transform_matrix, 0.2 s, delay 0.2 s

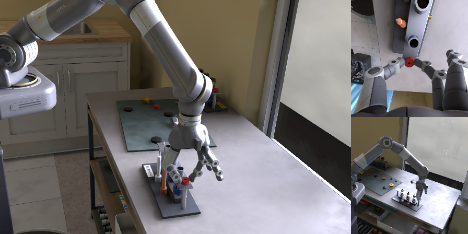R 354 -543 127, 0 0 -100, 97 -23 0, 23, tips 0 -25 176, 30 100 175, 0 21 178, -30 100 175. Base. Camera -284 -1272 759, 57 71 -42, 80 -60 6
matrix: 0.229 0.974 0.004 0.354 0.974 -0.229 -0.003 -0.543 -0.002 0.005 -1.000 0.127; gripper: 0.023; thumb: 0.000 -0.025 0.176; index: 0.030 0.100 0.175; middle: 0.000 0.021 0.178; ring: -0.030 0.100 0.175
base: 0.000 0.000 0.000

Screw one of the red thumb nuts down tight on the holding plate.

matrix: 0.227 0.974 0.003 0.340 0.974 -0.227 -0.002 -0.526 -0.001 0.003 -1.000 0.128; gripper: 0.030; thumb: 0.000 -0.028 0.176; index: 0.030 0.112 0.167; middle: 0.000 0.025 0.178; ring: -0.030 0.114 0.165
